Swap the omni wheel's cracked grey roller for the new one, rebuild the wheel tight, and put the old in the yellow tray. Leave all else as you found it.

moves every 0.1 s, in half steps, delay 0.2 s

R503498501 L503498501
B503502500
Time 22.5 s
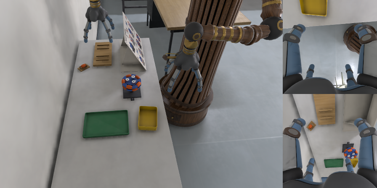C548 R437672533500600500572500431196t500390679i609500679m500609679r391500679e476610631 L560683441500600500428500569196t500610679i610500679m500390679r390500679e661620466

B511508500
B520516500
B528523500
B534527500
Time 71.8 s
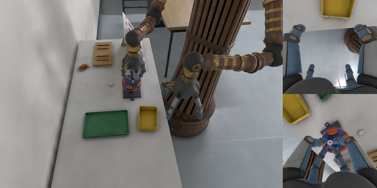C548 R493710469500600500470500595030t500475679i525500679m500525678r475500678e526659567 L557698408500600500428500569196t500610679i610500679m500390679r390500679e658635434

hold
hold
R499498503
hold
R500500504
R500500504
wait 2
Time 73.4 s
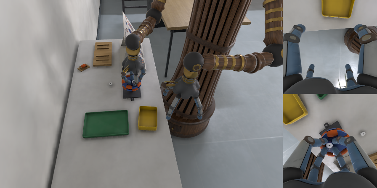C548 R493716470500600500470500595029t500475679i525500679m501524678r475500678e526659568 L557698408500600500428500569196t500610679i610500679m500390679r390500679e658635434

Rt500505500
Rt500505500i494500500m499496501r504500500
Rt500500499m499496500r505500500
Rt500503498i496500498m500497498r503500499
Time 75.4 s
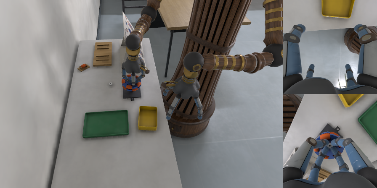C548 R493716470500600500403500478016t500482678i518501678m499518677r482500677e515656572 L557698408500600500428500569196t500610679i610500679m500390679r390500679e658635434

R500498504501396497500e454476502
R500498504500394500500
R500498504500394500500e449468502
R500498504501394497500
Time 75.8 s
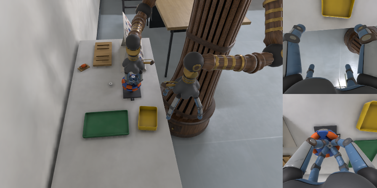C548 R493716470499600500449500414016t500482678i518501678m500518678r482500677e506652574 L557698408500600500428500569196t500610679i610500679m500390679r390500679e658636434

R499498503501392497500
R499498503500392500500e447460496
R500498504500392500500i480496488m503482489
R500498504499392498500
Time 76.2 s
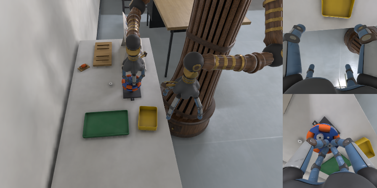C548 R493716470499600500530500405016t500482678i518501678m499518678r482500677e495644575 L557698408500600500428500569196t500610679i610500679m500390679r390500679e658635434

R499498503501394497500
R499498503502396499500e452450486
R499498503500398500500
R499498503499398498500
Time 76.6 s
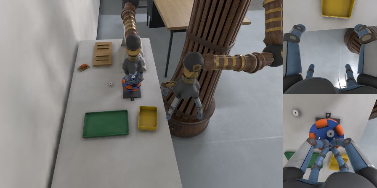C548 R493716470500600500586500449016t500482678i518500678m500518677r482501677e487637574 L557698408500600500428500569196t500610679i610500679m500390679r390500679e658635434

R499498503499398498500
R500498504500398500500
R500498504500398500500e469450480
R499498503500400500500
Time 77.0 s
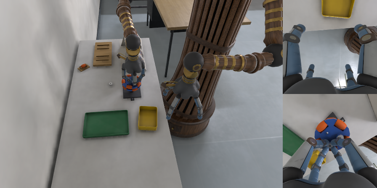C548 R493716470500600500594500535016t500482678i518500678m499518677r482500677e477625571 L557698408500600500428500569196t500610679i610500679m500390679r390500679e658635434

R499498503500402500500t500512493i484497490m503485492r515501491
R499498503499416498500t500505497i493499496m501494497r507500497
R499498503499438498500t500499500i501500500m500501500r499500500
R501498502500464500500i501500500
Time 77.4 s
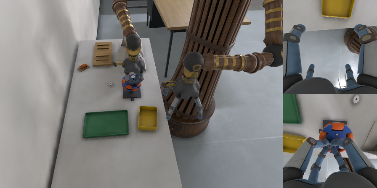C548 R493716470500600500547500588017t500481678i518500678m499518677r481500677e471616568 L557698408500600500428500569196t500610679i610500679m500390679r390500679e658635434

R501498502t500499500i502500500m501502500r499501500
Rr499501500
Rm500502500r500501499
R501498502500502500500t500500499m500501500
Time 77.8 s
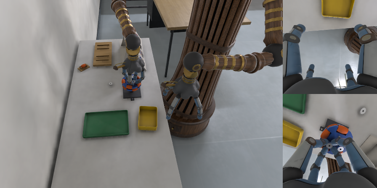C548 R493716470500600500532500595022t500479679i520500678m500520677r478500678e471614568 L557698409500600500428500569196t500610679i610500679m500390679r390500679e658635434

R503494501500534500500m500499500
R503488501500574500500m500499500e513524506
R503488501500596500500e518532508
R502494499500602500500t500499500i501500500r501500500e524540508
R501498502500602500500i502500501m500502501r500500501
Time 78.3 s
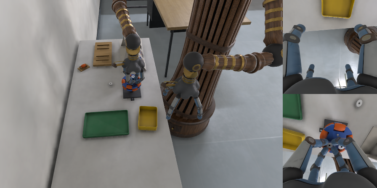C548 R493714470500600500565500576022t500479678i520500678m500520677r479500677e473619570 L557698409500600500428500569196t500610679i610500679m500390679r390500679e658635434

R499500503501602502500m500503501r499500501
R501500502501602502500t500499501i502500501r498500501
R503500503501602502500
R501498504500602500500e535538502
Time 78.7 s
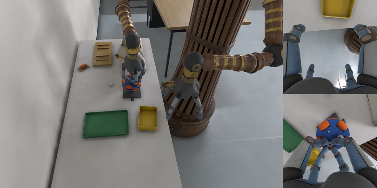C548 R493714470500600500600500507024t500478678i522500679m500522678r478500678e480629573 L557698409500600500428500569196t500610679i610500679m500390679r390500679e658636434

R501498502500602500500i501500500
R500500500501602502500
R501502502501604502500
R501500502501606502500e544536497
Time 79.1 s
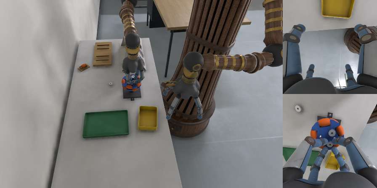C548 R493714470501600500574499433026t500477679i523500679m500523678r477500678e489639574 L557698408500600500428500569196t500610679i610500679m500390679r390500679e658635434

R503498503501606502500
R501498504501606502500
R501500502500608500500e546530492
R501500502499608503500
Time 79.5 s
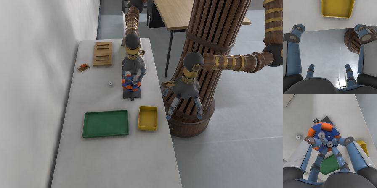C548 R493714470501600500501500400026t500477679i523500679m500523678r477500678e500647574 L557698408500600500428500569196t500610679i610500679m500390679r390500679e658635434

R501500502501606502500
R503498501500606500500e538518488
R501498504501604502500
R500498504501602502500
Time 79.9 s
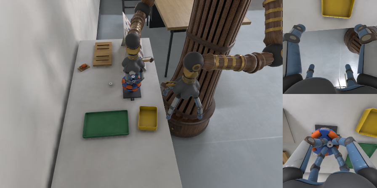C548 R493714470501600500426501432026t500477679i523500679m500523678r477500678e510653572 L557698408500600500428500569196t500610679i610500679m500390679r390500679e658635434

R501500502499602503500e530514489
R501500502499602503500
R501498502500602500500
R501500504500602500500
